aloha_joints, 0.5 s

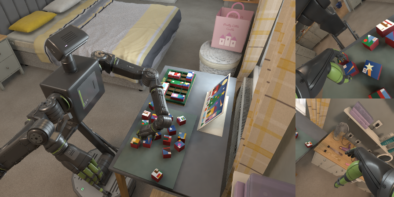R joints 99 94 -59 120 -87 92 -153, 352 -411 1176, 0 0 -100, 100 0 0, 96, tips 15 -12 123, 21 106 124, 4 106 125, -13 107 122, -28 104 102. L joints 76 11 -98 68 114 -93 -121, 402 34 836, 0 0 -100, 100 7 0, 55, tips 15 -12 124, 24 -81 126, 6 -82 126, -10 -40 66, -22 -39 59. Torso joints 434. Base. Camera 739 -706 1909, -29 67 -68, 93 36 -4
[1.323, 0.191, -1.719, 1.180, 1.984, -1.619, -2.107, 0.57, 0.015, -0.012, 0.124, 0.024, -0.081, 0.126, 0.006, -0.082, 0.126, -0.010, -0.040, 0.066, -0.022, -0.039, 0.059, 1.729, 1.637, -1.031, 2.098, -1.525, 1.598, -2.675, 1.00, 0.015, -0.012, 0.123, 0.021, 0.106, 0.124, 0.004, 0.106, 0.125, -0.013, 0.107, 0.122, -0.028, 0.104, 0.102, 0.434, 0.000, 0.000, 0.000]

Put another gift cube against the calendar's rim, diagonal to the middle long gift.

[1.273, 0.170, -1.727, 1.122, 1.952, -1.597, -2.142, 0.43, 0.015, -0.019, 0.124, 0.024, -0.074, 0.126, 0.006, -0.074, 0.126, -0.010, -0.040, 0.066, -0.022, -0.039, 0.059, 1.729, 1.637, -1.031, 2.098, -1.525, 1.598, -2.675, 1.00, 0.015, -0.012, 0.123, 0.021, 0.106, 0.124, 0.004, 0.106, 0.125, -0.013, 0.107, 0.122, -0.028, 0.104, 0.102, 0.434, 0.000, 0.000, 0.000]
